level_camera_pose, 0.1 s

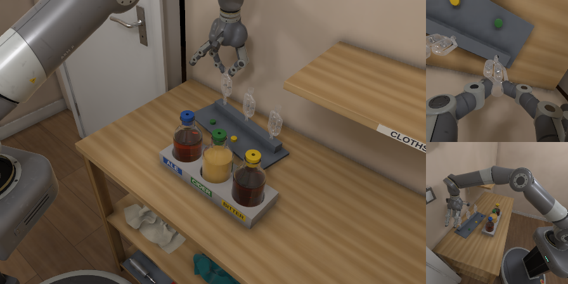R 66 568 988, 2 99 11, -88 -3 48, 9, tips 0 -17 175, 30 113 166, 0 15 178, -30 111 168. Base. Camera 754, 2 67 74, 100 -3 0
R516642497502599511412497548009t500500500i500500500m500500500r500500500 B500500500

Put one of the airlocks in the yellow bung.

R517632494502599511412497548000t500525488i500492505m500461478r500492505
